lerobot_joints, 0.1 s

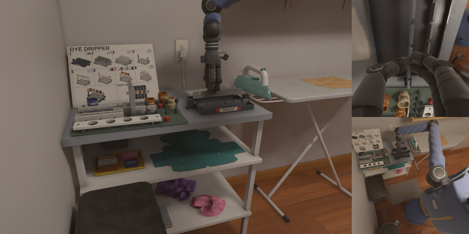R joints 87 121 -118 86 -62 8 -30, 71 -971 87, 1 9 -100, 10 99 9, 0, tips 0 -12 176, 15 10 178, -15 10 178. Torso joints 922. Base. Camera 619 -34 402, -34 -86 -39, -93 37 0
{"j1.pos": 86.9, "j2.pos": 121.1, "j3.pos": -118.2, "j4.pos": 85.6, "j5.pos": -61.7, "j6.pos": 7.9, "j7.pos": -29.6, "grip.pos": 0, "thumb_x.pos": 0.0, "thumb_y.pos": -12.1, "thumb_z.pos": 175.9, "index_x.pos": 15.2, "index_y.pos": 10.4, "index_z.pos": 177.9, "middle_x.pos": -15.2, "middle_y.pos": 10.4, "middle_z.pos": 177.5, "t1.pos": 922.2, "forward.pos": 0.0, "left.pos": 0.0, "turn_left.pos": 0.0}

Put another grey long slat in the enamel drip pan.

{"j1.pos": 87.1, "j2.pos": 121.2, "j3.pos": -119.5, "j4.pos": 85.5, "j5.pos": -60.6, "j6.pos": 7.9, "j7.pos": -29.8, "grip.pos": 0, "thumb_x.pos": 0.0, "thumb_y.pos": 8.6, "thumb_z.pos": 165.6, "index_x.pos": 15.2, "index_y.pos": -5.6, "index_z.pos": 170.8, "middle_x.pos": -15.2, "middle_y.pos": -4.9, "middle_z.pos": 171.1, "t1.pos": 922.3, "forward.pos": 0.0, "left.pos": 0.0, "turn_left.pos": 0.0}
